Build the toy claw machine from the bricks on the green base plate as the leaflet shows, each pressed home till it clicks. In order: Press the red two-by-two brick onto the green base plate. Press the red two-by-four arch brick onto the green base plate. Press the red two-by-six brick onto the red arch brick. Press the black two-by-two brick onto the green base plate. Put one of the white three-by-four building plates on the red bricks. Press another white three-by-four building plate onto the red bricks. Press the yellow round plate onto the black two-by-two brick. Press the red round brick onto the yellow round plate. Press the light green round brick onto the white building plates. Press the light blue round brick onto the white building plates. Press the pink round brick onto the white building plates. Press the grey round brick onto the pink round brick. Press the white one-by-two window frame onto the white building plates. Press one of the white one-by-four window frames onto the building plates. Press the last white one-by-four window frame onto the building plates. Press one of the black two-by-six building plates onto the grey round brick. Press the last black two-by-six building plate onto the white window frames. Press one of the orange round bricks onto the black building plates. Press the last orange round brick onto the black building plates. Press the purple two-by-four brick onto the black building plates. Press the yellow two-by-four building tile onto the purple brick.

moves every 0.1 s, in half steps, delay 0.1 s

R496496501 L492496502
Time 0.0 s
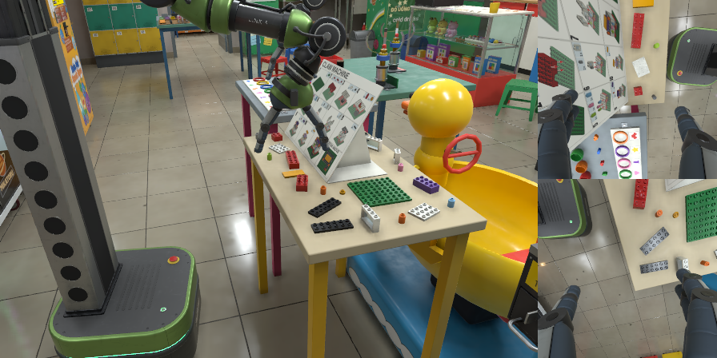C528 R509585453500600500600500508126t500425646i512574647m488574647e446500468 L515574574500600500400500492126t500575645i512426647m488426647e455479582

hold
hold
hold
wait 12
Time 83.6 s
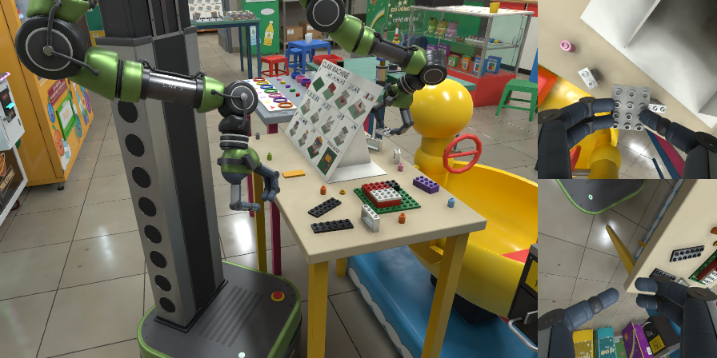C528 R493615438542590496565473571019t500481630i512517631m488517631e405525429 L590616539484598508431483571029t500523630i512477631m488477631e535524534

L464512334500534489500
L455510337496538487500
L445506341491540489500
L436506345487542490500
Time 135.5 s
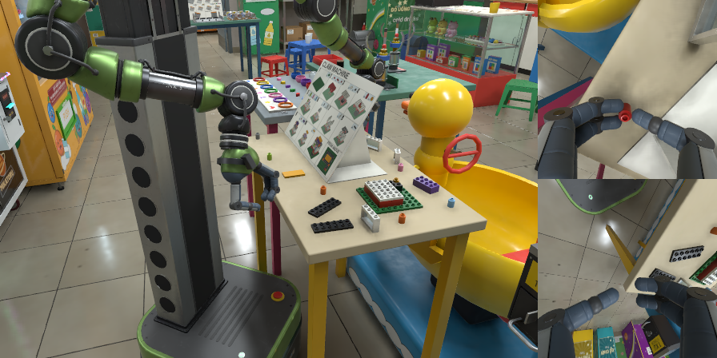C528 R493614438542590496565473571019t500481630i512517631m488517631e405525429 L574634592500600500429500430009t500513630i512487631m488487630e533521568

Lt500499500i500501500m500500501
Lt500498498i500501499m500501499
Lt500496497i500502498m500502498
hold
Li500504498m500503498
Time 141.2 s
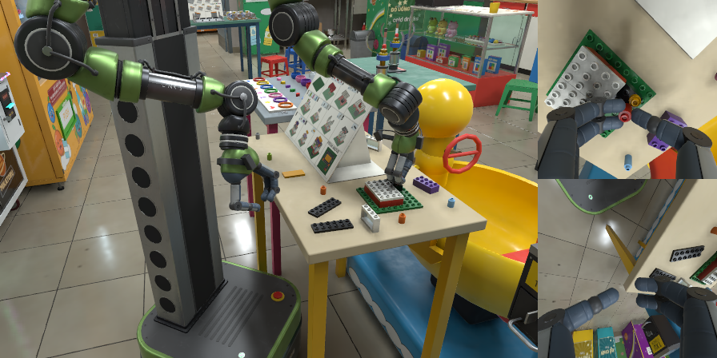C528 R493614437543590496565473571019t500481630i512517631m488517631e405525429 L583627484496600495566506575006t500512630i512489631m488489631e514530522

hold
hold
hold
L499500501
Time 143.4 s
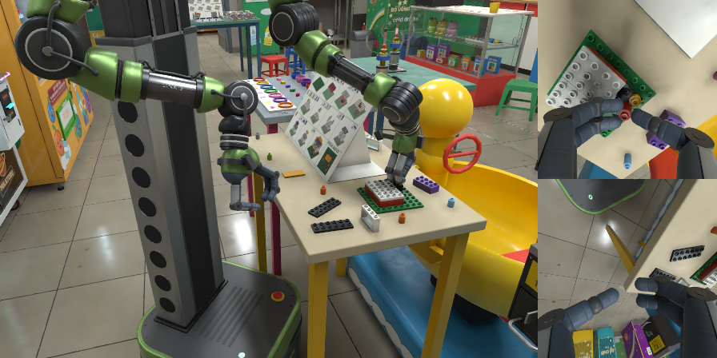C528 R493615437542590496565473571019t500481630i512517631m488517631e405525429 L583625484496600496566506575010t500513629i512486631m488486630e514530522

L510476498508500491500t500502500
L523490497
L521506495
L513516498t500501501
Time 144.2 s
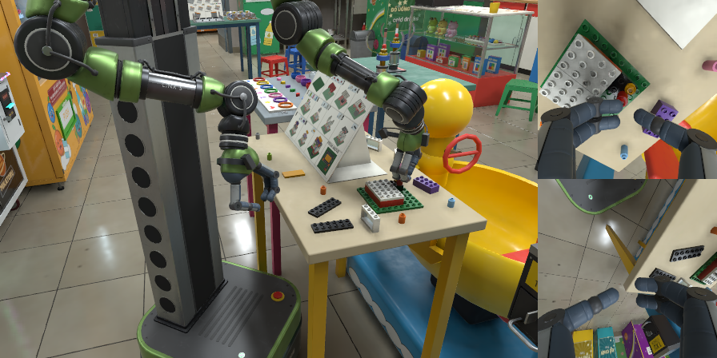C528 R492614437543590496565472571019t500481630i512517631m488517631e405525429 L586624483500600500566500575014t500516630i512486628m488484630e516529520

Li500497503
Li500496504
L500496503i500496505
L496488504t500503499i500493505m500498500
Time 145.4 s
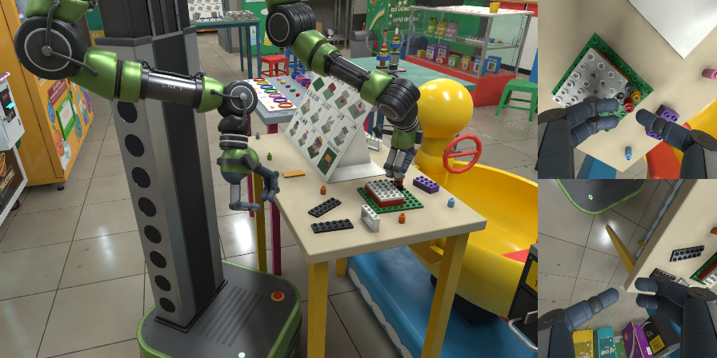C528 R493614437543590496565473571019t500481630i512517631m488517631e405525429 L582622483500600500566500575020t500519630i512481631m488482631e512531523

hold
L497492503
L497484503
L493468502501502499500
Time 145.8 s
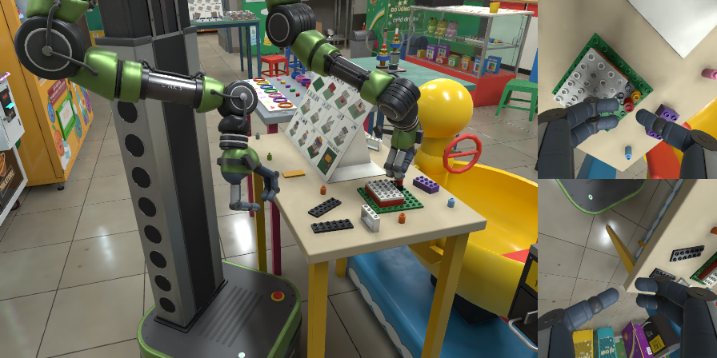C528 R493614437543590496565473571019t500481630i512517631m488517631e405525429 L582622483500600500566500575020t500519630i512482631m488482631e512531523

L484452502504504493500
L459436502511512483500
L431424505515522470500
L400414511515532459500
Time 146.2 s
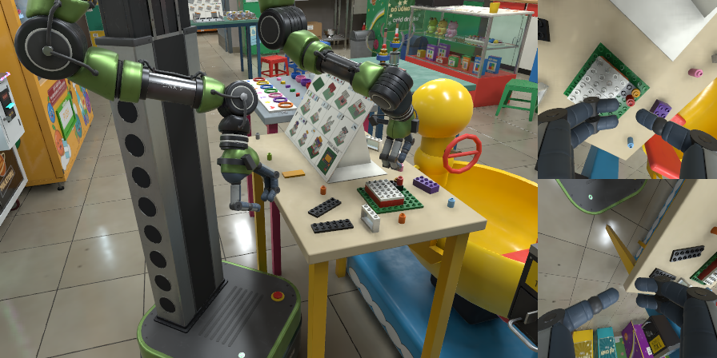C528 R493615437542590496565473571019t500481630i512517631m488517631e405525429 L577611484509599505570490571020t500519630i512482631m488482631e503533529

L381404519511538452500
L375398540499534455500
L379398561488522463500
L395408596476496479500
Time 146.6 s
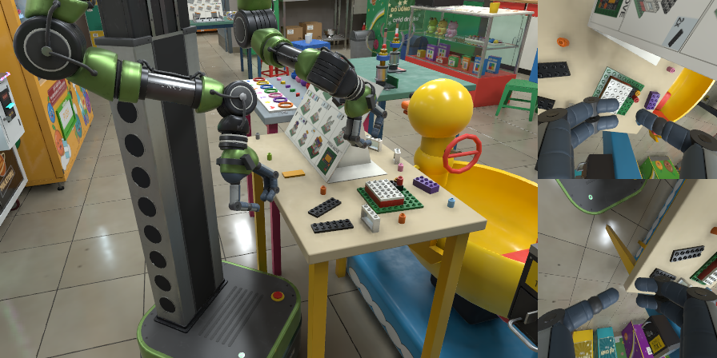C528 R492614437543590496565472571019t500481630i512517631m488517631e405525429 L559596488534594504577470557020t500519630i512482631m488482631e488534547

L414422623465472493500
L431434637458454503500
L443442634456448508500
L452450615463450506500
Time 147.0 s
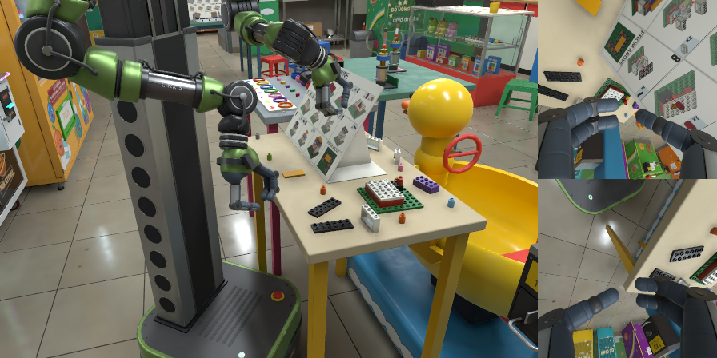C528 R493614438543590496565473571019t500481630i512517631m488517631e405525429 L543581511539591489561483577020t500519630i512482631m488482631e472524581

L462458591473458505500
L473470560483468503500
L485482536492480503500
L493492516496490501500
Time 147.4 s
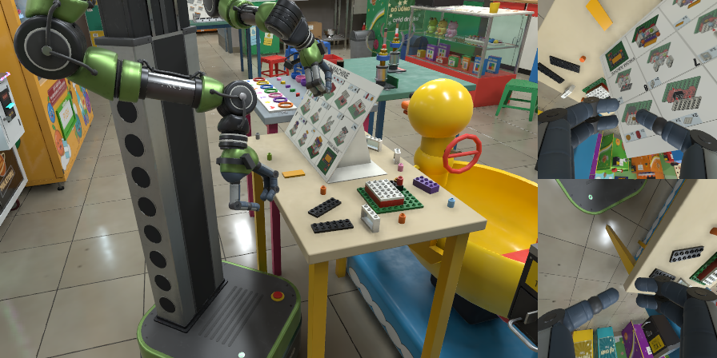C528 R492614438543590496565472571019t500481630i512517631m488517631e405525429 L537575523540591485545495589020t500519630i512482631m488482631e463517588

L499498507
hold
hold
hold
B500500502
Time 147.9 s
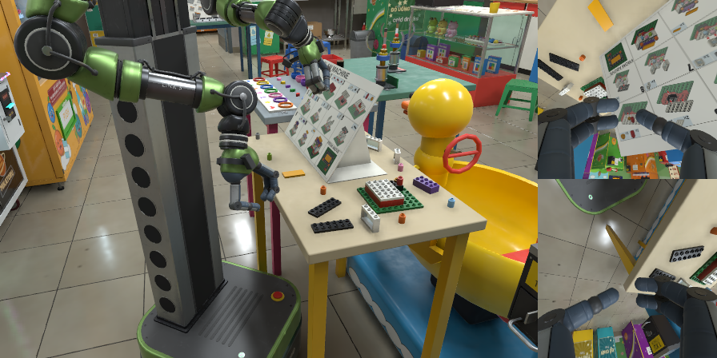C528 R492614438543590496565473571019t500481630i512517631m488517631e405525429 L537575525540591485542497591020t500519630i512482631m488482631e460515589

B500500507
B499500515
B499499524
B498499532
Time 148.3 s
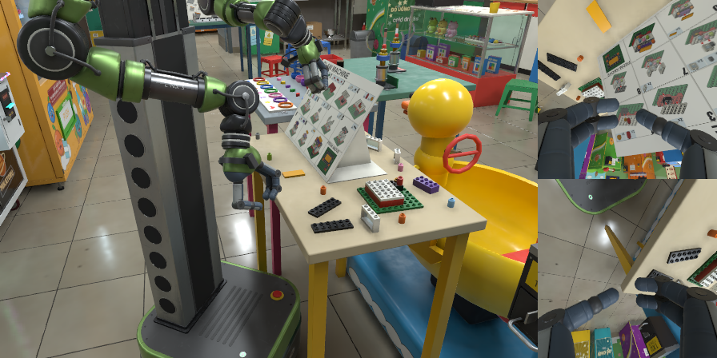C528 R495614439543590498562473574019t500481630i512517631m488517631e407525427 L536575529540591487538496592020t500519630i512482631m488482631e456515589

B498499539
B498499546
B498499553
B497498559
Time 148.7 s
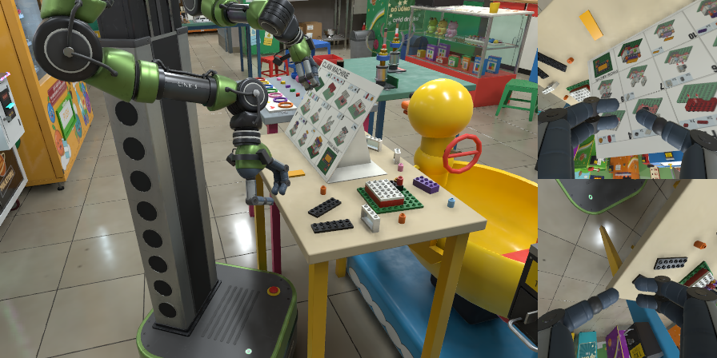C528 R502614446543590504551473582019t500481630i512517631m488517631e417525422 L530575540542591492525496597020t500519630i512482631m488482631e443515589

B497498565
B497498569
B497498573
B496498576
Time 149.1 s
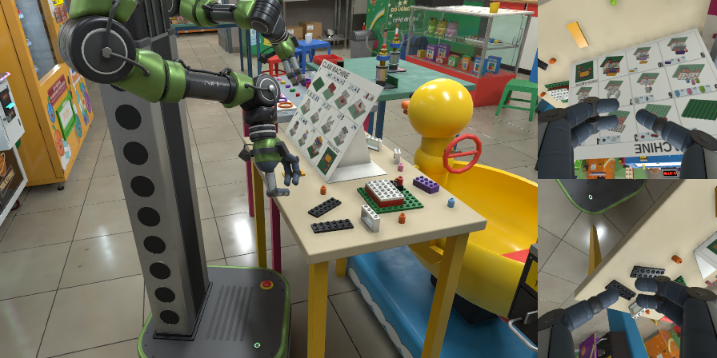C528 R509614456541590512535473589019t500481630i512517631m488517631e428525417 L520575553542591500507496600020t500519630i512482631m488482631e428515587

B496498579
B496498581
B497498582
B497498582
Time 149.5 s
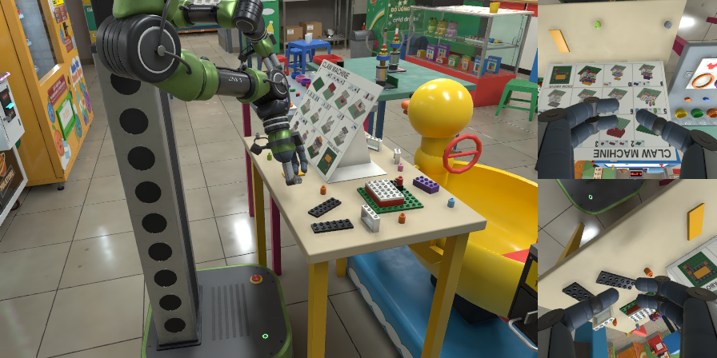C528 R517614474536590522509473596019t500481630i512517631m488517631e452525414 L500575570541591512480497598020t500519630i512482631m488482631e401515576

B496498580
B496498579
B497498576
B497498573
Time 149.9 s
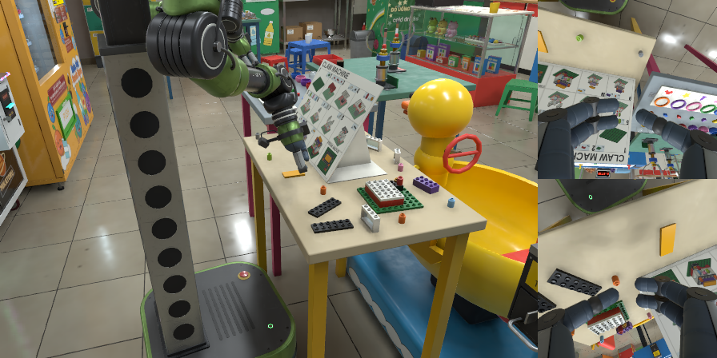C528 R519614490530590530486473595019t500481630i512517631m488517631e470525417 L480575580537591521457497590020t500519630i512482631m488482631e382515561

B496498569
B497498564
B497498559
B498499553
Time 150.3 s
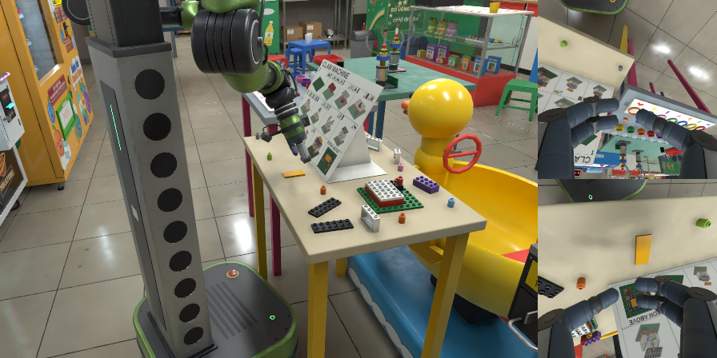C528 R518614502524590535469473591019t500481630i512517631m488517631e482525421 L464575584533591527441497581020t500519630i512482631m488482631e372515550

B498499546
B498499539
B498499532
B499499524
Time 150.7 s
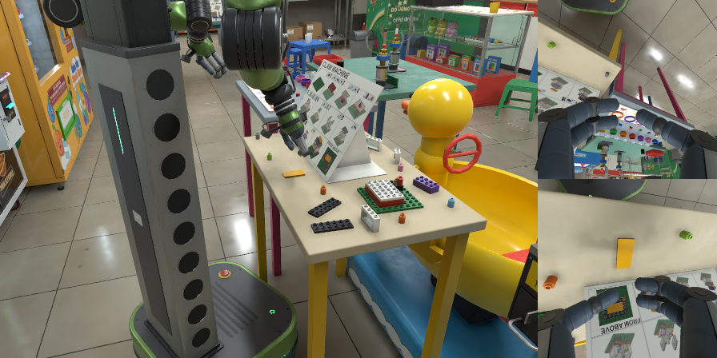C528 R516614512519590538456473586019t500481630i512517631m488517631e493525427 L450575585528591532430497572020t500519630i512482631m488482631e363515536

B500500515
B500500507
hold
hold
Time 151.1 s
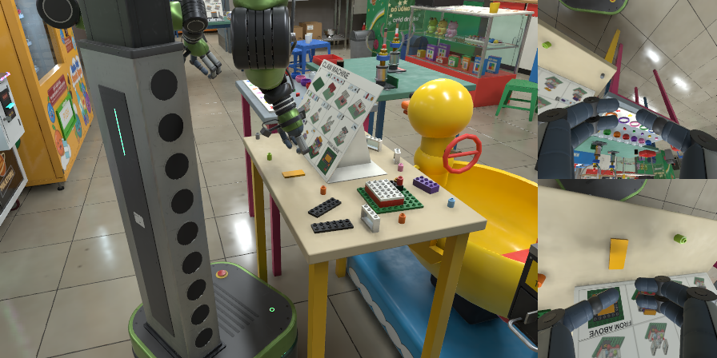C528 R516614514518590539454473584019t500481630i512517631m488517631e495525428 L448575585527591533428497570020t500519630i512482631m488482631e362515533

hold
R491504514506518507500
R481508526512538517500
R468512545516562527500
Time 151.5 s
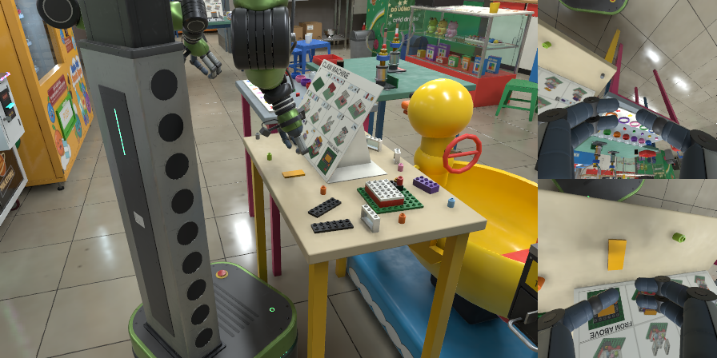C528 R514615516518590540463468587019t500481630i512517631m488517631e495526430 L448575585527591533428496570020t500519630i512482631m488482631e362515533

R460516557515578534500
R454518569510594540500
R448520577503604546500
R446520583493610548500
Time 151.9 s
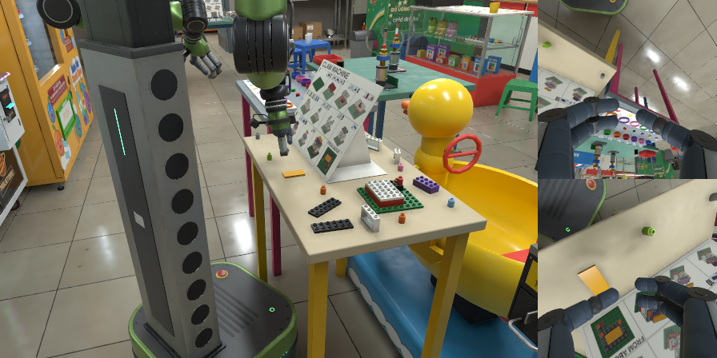C528 R506618527519591537521460589019t500481630i512517631m488517631e495530442 L448575585527591533428496570020t500519630i512482631m488482631e362515533

R446518583482610549500
R451512576472604546500
R457506568464592543500
R467512551467570533500
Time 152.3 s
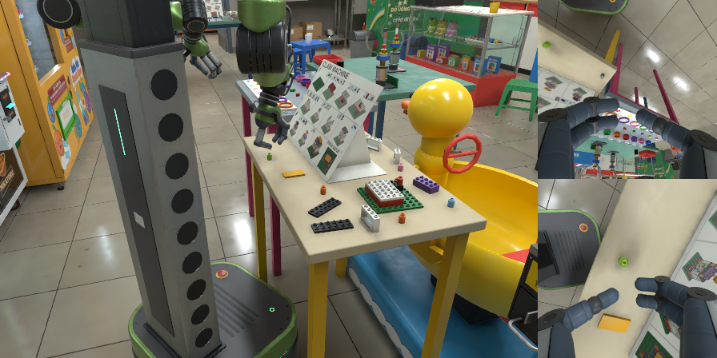C528 R497621540509599513579485560019t500481630i512517631m488517631e496534463 L448575585527591533428496570020t500519630i512482631m488482631e362515533

R478520534474548523500
R488524516485526513500
R495522506
R500514500
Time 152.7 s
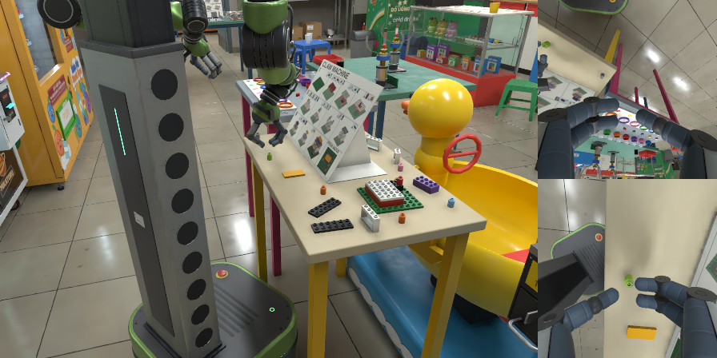C528 R494625545501600500591500542019t500481630i512517631m488517631e497535474 L448575585527591533428497570020t500519630i512482631m488482631e362515533

hold
hold
hold
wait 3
R502506492
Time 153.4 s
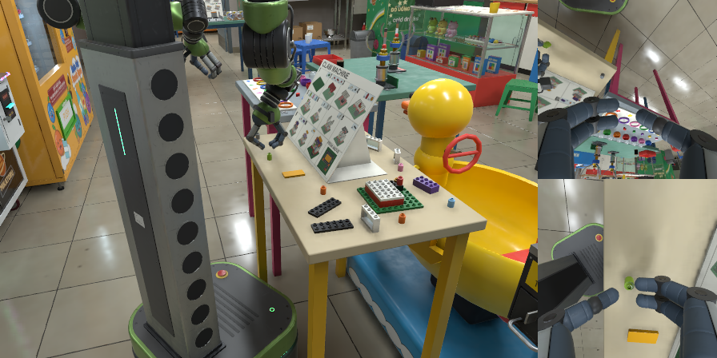C528 R494626545500600500591500542019t500481630i512517631m488517631e497535475 L448575585527591533428497570020t500519630i512482631m488482631e362515533

R503516488499502502500
R503528488
R503534495
R501532498
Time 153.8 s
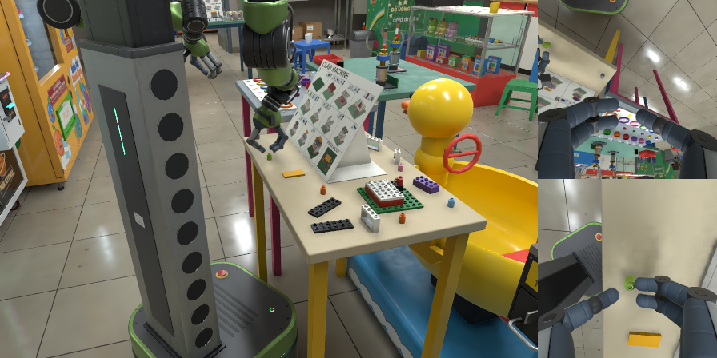C528 R495630543499600499591501541019t500481630i512517631m488517631e497535475 L448575585527591533428497570020t500519630i512482631m488482631e362515533

R500526500
R499516497
hold
hold
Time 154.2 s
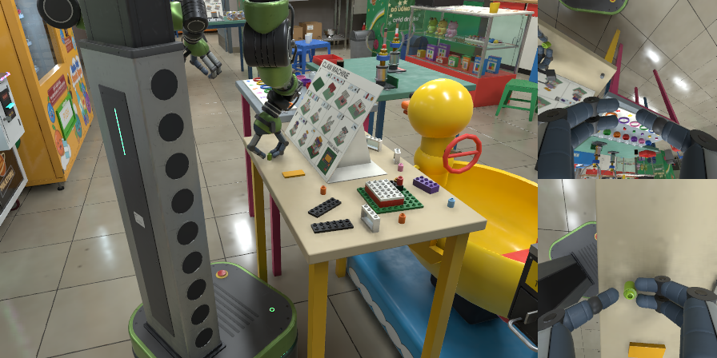C528 R495634543500600499591501541019t500481630i512517631m488517631e498534477 L448575585527591533428497570020t500519630i512482631m488482631e362515533

Rt500504500i500496500m500496500
Rt500505500i500495500m500495500
Rt500505500i500495500m500495500
Rt500505500i500495500m500495500
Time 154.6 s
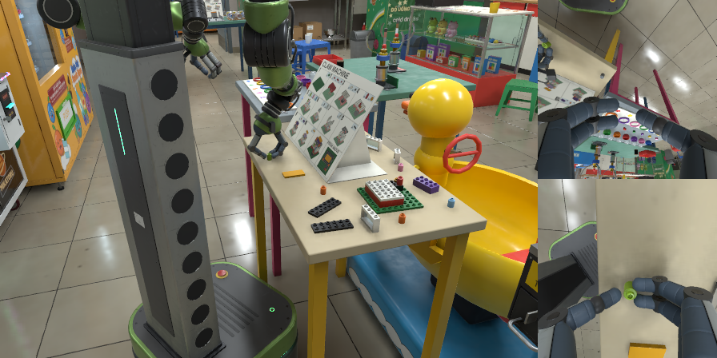C528 R495634543500600500591501541011t500486630i512513631m488513631e498534477 L448575585527591533428497570020t500519630i512482631m488482631e362515533

Rt500505500i500495500m500495500
Rt500500499i500499500m500497500
Rt500502498i500498498m500499498
Rt500504497i500497498m500498498
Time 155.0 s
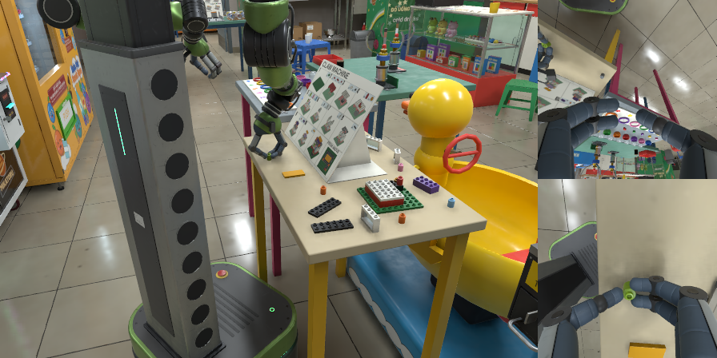C528 R495633543500600500591501541007t500487630i512511631m488511631e498534477 L448575585527591533428497570020t500519630i512482631m488482631e362515533

Ri500498498
hold
Rt500503499i500497499
hold
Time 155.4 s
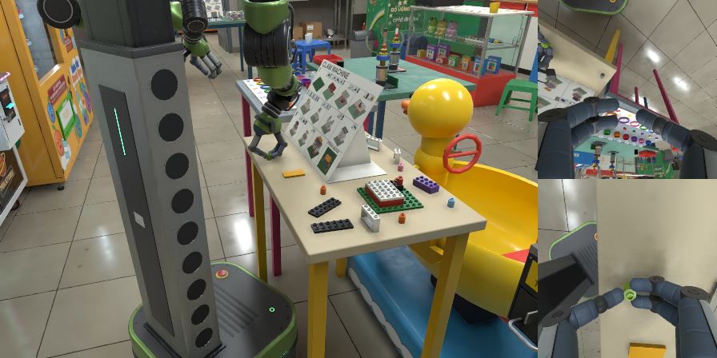C528 R495634543500600500591501541006t500488629i512512631m488511631e498534477 L448575585527591533428497570020t500519630i512482631m488482631e362515533

hold
R500494500
R501484498
R503468493500504500500
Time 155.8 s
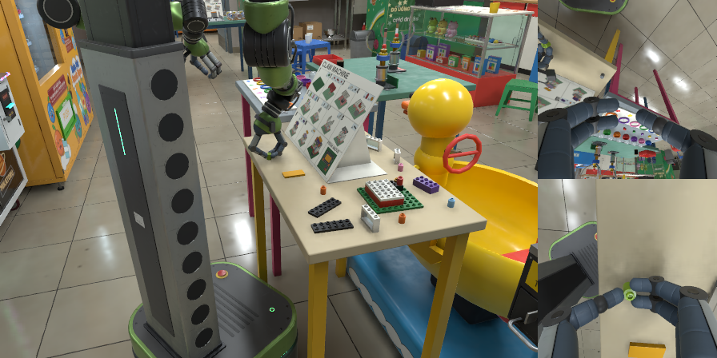C528 R495633543500600500591501541006t500488629i512511631m488511631e498534477 L448575585527591533428497570020t500519630i512482631m488482631e362515533

R510454483498512499500
R525444456492534494500
R545436428486558491500
R561432398480584486500
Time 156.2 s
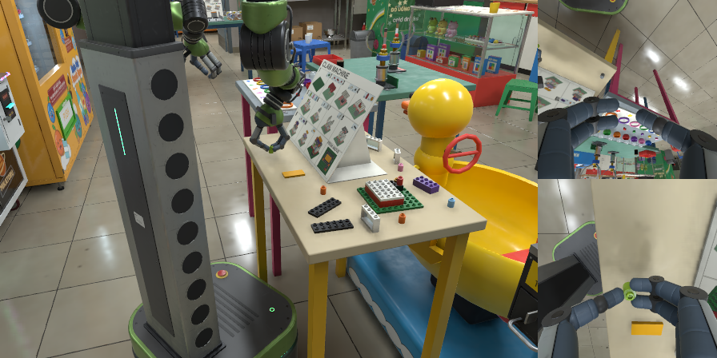C528 R499623537502600496597499524006t500488629i512511631m488511631e496535466 L448575585527591532428497570020t500519630i512482631m488482631e362515533

R569426380475604482500
R572424370469616477500
R573424368463620471500
R574430371451618468500
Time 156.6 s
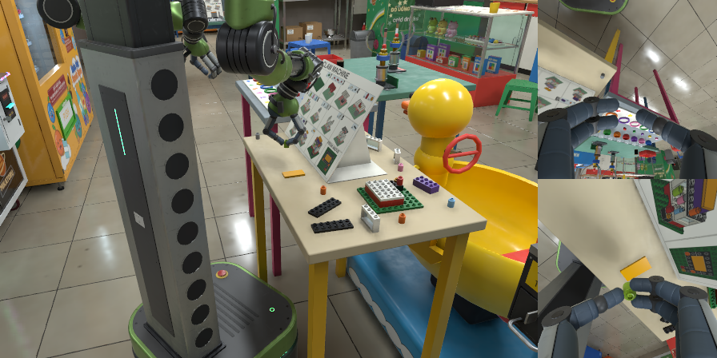C528 R511610515504597476591486461006t500488629i512511631m488511631e485531449 L448575585527591533428496570020t500519630i512482631m488482631e362515533

R573434373442616468500
R575442383439614469500
R579452391442616468500
R591468405451620468500
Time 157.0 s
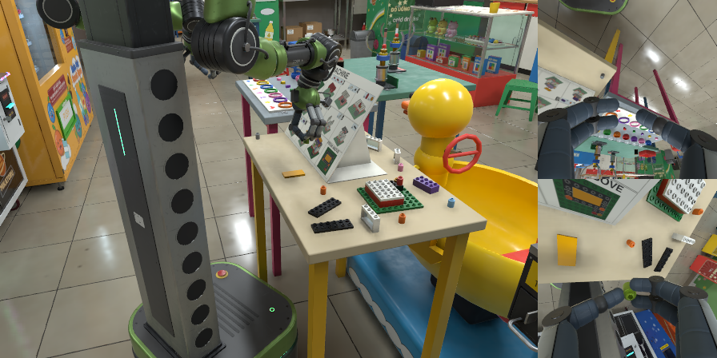C528 R524599493492583445542453422006t500488629i512511631m488511631e476530450 L448575585527591533428497570020t500519630i512482631m488482631e362515533

R602484413464622468500
R619508421481624465500
R630530424497622459500
R641552434514614451500
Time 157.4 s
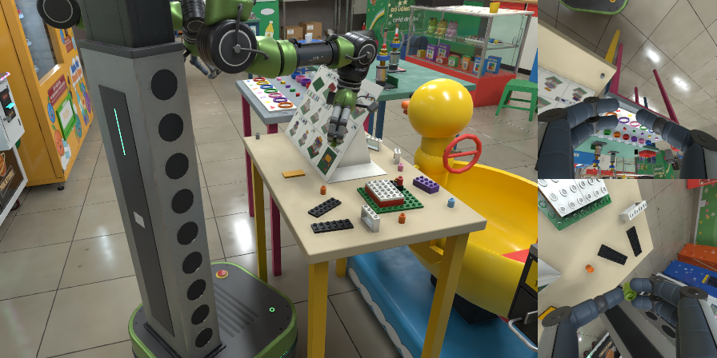C528 R540598481468578447479439423006t500488629i512511631m488511631e476532459 L448575585527591533428497570020t500519630i512482631m488482631e362515533

R645568444527604442500
R642574456534592436500t500502499i500496497
R631574466535580435500
R605570474529562443500
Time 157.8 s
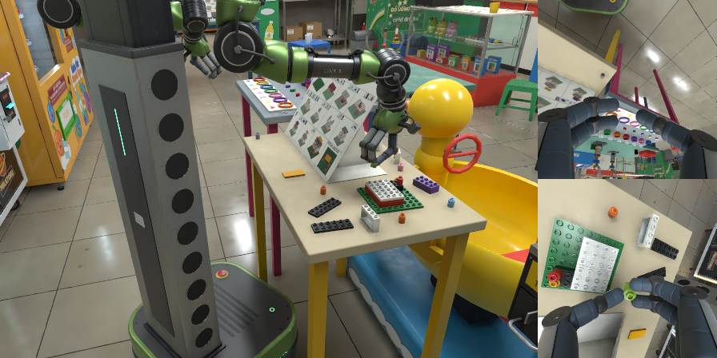C528 R565610473473594482421467448006t500488629i512511631m488511631e481533469 L448575585527591533428496570020t500519630i512482631m488482631e362515533

R573566481520544457500
R541554488510524474500
R520538494
R507522499
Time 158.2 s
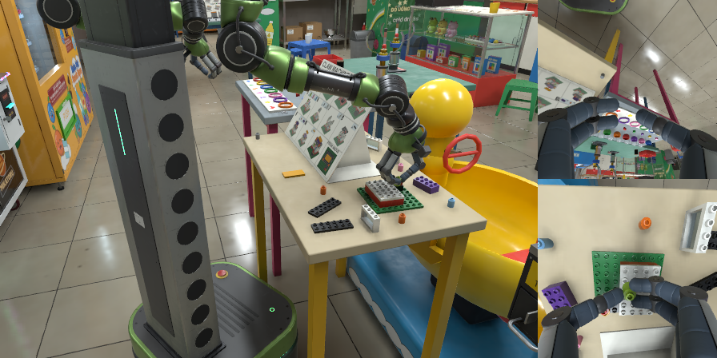C528 R578622470493600498405493468006t500488629i512511630m488511631e485534471 L448575585527591533428496570020t500519630i512482631m488482631e362515533

Rt500501500i500498499
hold
hold
Rt500502499
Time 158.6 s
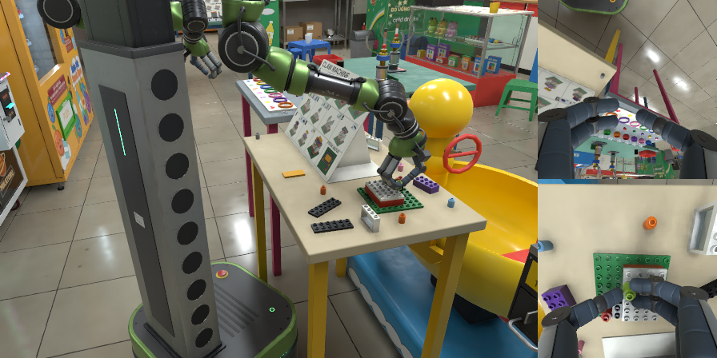C528 R578623470494600498405494468007t500487630i512511630m488511631e485534471 L448575585527591533428496570020t500519630i512482631m488482631e362515533

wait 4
R500500500
hold
hold
R499502502
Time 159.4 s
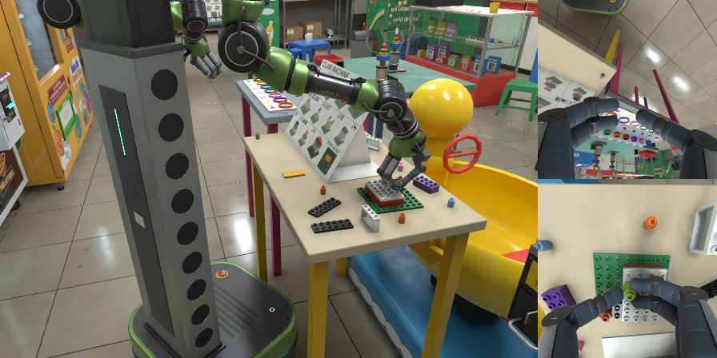C528 R578623470494600498405494468007t500487629i512511630m488511631e485534471 L448575585527591533428496570020t500519630i512482631m488482631e362515533

R498506504
R499508502
R500510500
hold
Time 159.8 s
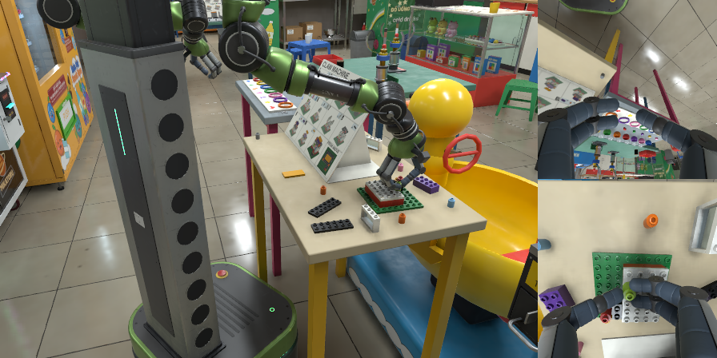C528 R578624471494600498405494468007t500487629i512511630m488511631e485534471 L448575585527591533428496570020t500519630i512482631m488482631e362515533

hold
hold
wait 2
Rt500503499
Rm500497499
